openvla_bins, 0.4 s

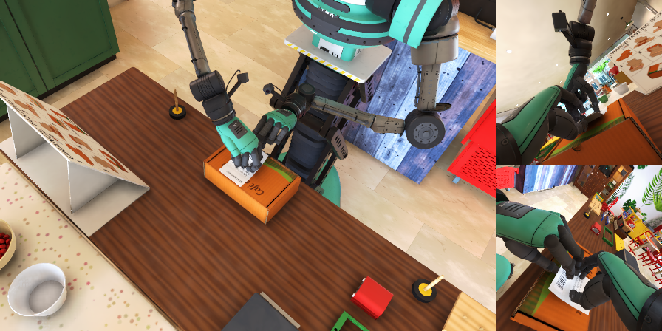R -9 -13 971, -4 61 79, 76 53 -38, 29, tips 15 25 124, 23 69 126, 6 69 125, -10 40 66, -22 39 60. L 20 -44 984, -50 87 3, 28 13 95, 13, tips 15 -33 124, 23 -61 125, 6 -61 125, -10 -40 66, -22 -39 60. Base. Camera 1750, 6 -60 -80

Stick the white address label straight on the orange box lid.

128 134 135 128 128 128 77 128 128 128 128 128 128 128 128 128 128 128 128 128 128 128 128 128 128 128 128 128 34 128 127 129 128 128 128 128 128 128 128 128 128 128 128 128 128 128 128
